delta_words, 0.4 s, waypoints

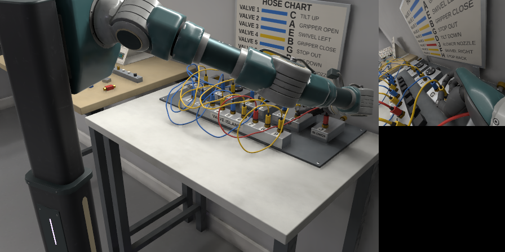R 323 531 1113, -78 56 28, 32 -4 95, 0, tips 19 37 105, 19 59 108, 7 46 62, -10 43 55, -22 42 51. Base. Camera 600, -1 46 89, 100 2 0

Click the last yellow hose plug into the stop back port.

R left 1 down 12 near 3 tipaway 1 close 1t500516491i502483489m500500500r499501500l500500500 B500500500
